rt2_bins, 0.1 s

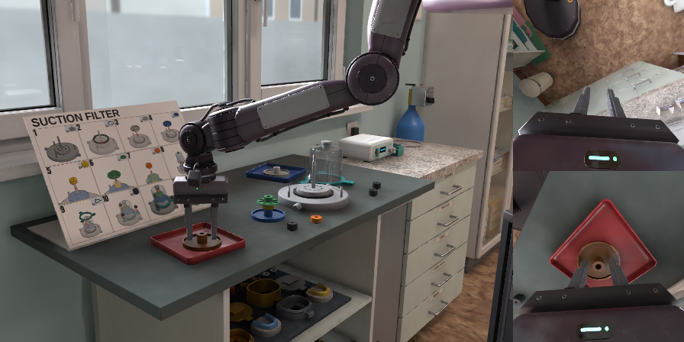R 434 -386 28, 0 0 -100, 98 -22 0, 40. L 401 496 398, 0 0 -100, 0 100 0, 30. Base. Camera 612 653 438, -27 -93 -25, -96 27 1

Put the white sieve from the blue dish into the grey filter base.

0 128 128 132 128 128 128 163 128 128 128 128 128 128 185 128 128 128
